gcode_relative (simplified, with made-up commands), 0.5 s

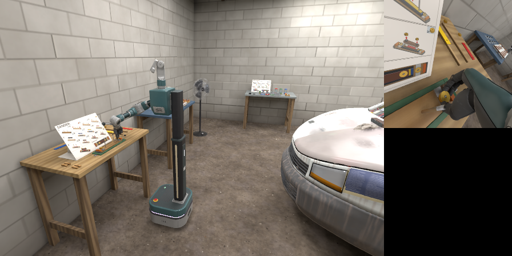R 453 160 47, -1 0 -100, 53 -85 -1, 18, tips 13 30 124, 24 64 125, 6 62 125, -10 43 56, -22 42 51. Base. Camera -758 1650 768, 29 -90 -33, -95 -31 0

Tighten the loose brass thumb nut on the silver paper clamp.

G91 G1 X-0.4 Y0.0 Z-0.8 A0.2 B0.1 C9.7 S24.3
M100 (thumb) -6.4 -20.7 5.3
M100 (index) 1.4 12.2 2.8
M100 (middle) 0.6 11.5 4.1
M100 (ring) 0.2 -0.8 1.3
M100 (little) -0.3 -1.1 1.3
